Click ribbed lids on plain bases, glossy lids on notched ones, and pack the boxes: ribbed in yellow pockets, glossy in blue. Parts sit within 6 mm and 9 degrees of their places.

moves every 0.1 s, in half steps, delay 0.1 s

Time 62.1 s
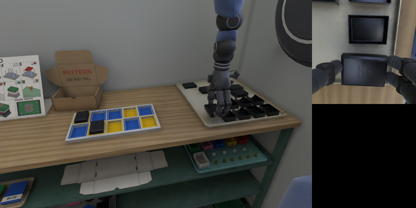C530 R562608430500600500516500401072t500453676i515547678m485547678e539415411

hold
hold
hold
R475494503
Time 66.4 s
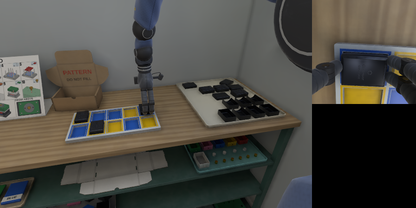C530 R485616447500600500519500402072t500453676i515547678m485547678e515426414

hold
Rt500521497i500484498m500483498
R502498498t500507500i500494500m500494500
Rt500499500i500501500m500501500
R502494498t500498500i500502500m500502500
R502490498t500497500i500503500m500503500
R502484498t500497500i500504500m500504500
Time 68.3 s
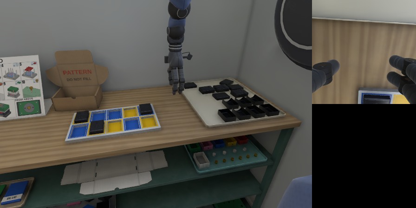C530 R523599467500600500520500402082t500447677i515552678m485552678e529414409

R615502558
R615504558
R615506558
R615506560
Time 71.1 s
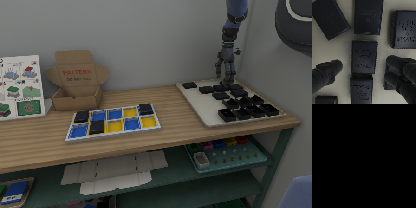C530 R593606505500600500520500402070t500453677i515546678m485546678e557439428

Rt500511498i500492499m500492499
Rt500504500i500497500m500497500
R500512498t500499500i500499500m500499500
R500538498
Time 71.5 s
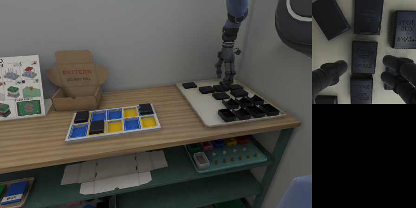C530 R593606505500600500520500402057t500461676i515540678m485540678e557439428

R498550500e493556525
R498542500502500498500e491550523
R498526498
R499514494
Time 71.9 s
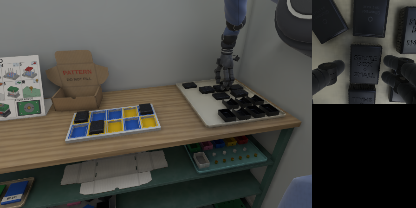C530 R593616506500600500521500402063t500456676i515542678m485542678e557447432

R501506496
R500500498500500500500
hold
hold
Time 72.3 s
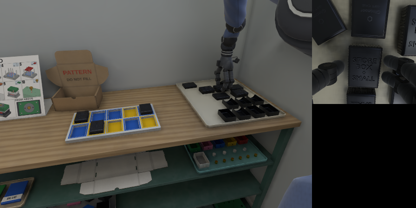C530 R593618506500600500521500402063t500456676i515542678m485542678e557448432

R498498498t500505500i500495500m500495500
hold
R498498498i500495500
R498498498t500505500i500495500m500495500
Rt500499500i500499500m500495500
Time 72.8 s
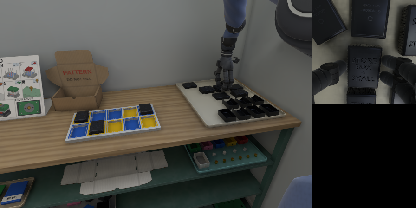C530 R593618506500600500521500402055t500460676i515538678m485538678e557449433

R499494496t500504500i500497500m500497500
R499484496t500514497i500490498m500491498
R498472498t500525493i500483496m500484496
R498460498t500526492i500481495m500481495
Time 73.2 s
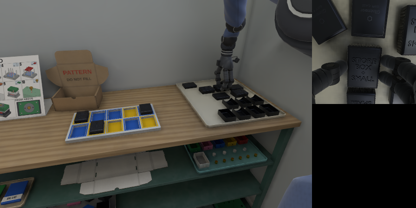C530 R593616505500600500521500402052t500462676i515536678m485536678e557448432

R497456493500504500500t500526492i500479495m500479495
R494454476500518500500
R489456455500536500500
R482466425500554500500
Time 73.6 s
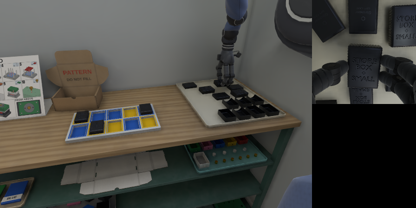C530 R593608503500600501511501401051t500463676i515536678m485536678e557440429

R474480403500564500500
R472490395500566500500
R472496393498566502500
R472502395498568502500
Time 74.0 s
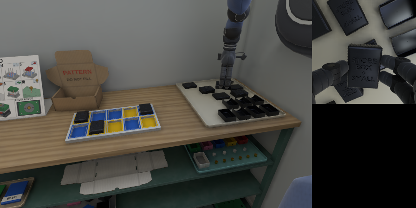C530 R588604482501600501465501406051t500463676i515536678m485536678e561426420

R474506395498568500500
R474506393498568500500
R472506393500568502500
R474508395500566502500
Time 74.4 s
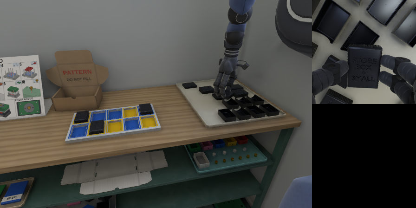C530 R582606460500600501423501436051t500463676i515536678m485536678e568417414

R475510399498564500500
R478508416498554500500
R482506437498540500500
R491502464498522500500
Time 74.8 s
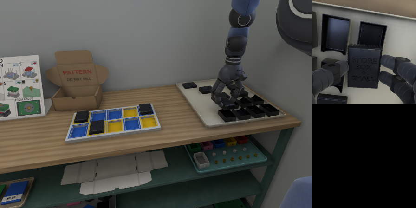C530 R578608440500600501403501475051t500463676i515536678m485536678e575414410

hold
hold
hold
R507500487490500510500e493514513
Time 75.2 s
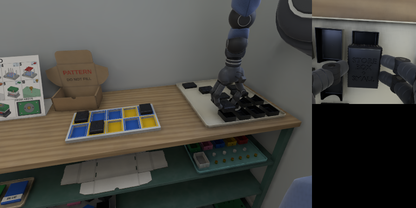C530 R577608437501600500402501481051t500463676i515536678m485536678e576414409

R514502478482500521500e496522520
R518504481482498519500
R513504488487498512500
R504506493493500507500
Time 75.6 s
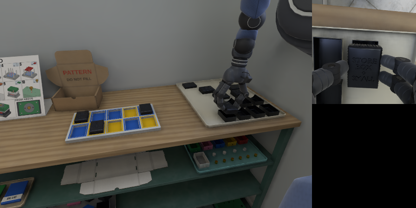C530 R579610434490599489403488481051t500463676i515536678m485536678e576416411

R499508496
R493506495
R489500494501500496500
R485500495503498484500
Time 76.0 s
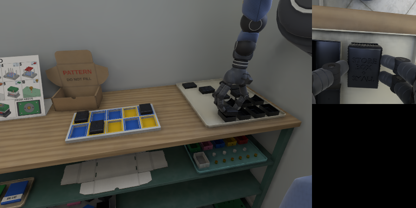C530 R579611433488598487403486482051t500463676i515536678m485536678e578418413

R483502493505496475500
R488502489504498478500
R496500487506500491500
R503504484512500500500
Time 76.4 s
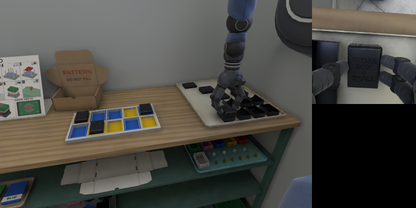C530 R577612432502599490402500480051t500463676i515536678m485536678e566417414

R505506485520500504500
R502504488516500503500
hold
hold
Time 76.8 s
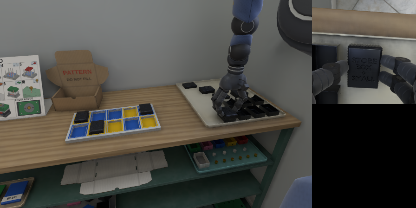C530 R577613430500600500402500480051t500463676i515536678m485536678e569417414

hold
R493498496
R489500496
R491506496
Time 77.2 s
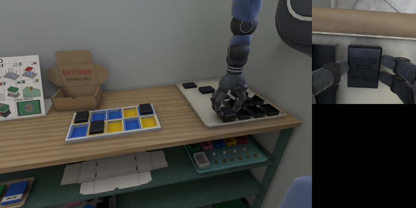C530 R576614430500600500402500480051t500463676i515536678m485536678e568417414

R496512497
R498514498
R498514498
R500516498
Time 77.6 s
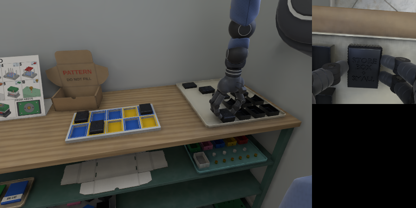C530 R575617430500600500402500480051t500463676i515536678m485536678e568420416

R501516496
R498518498
R498512498
R498498498
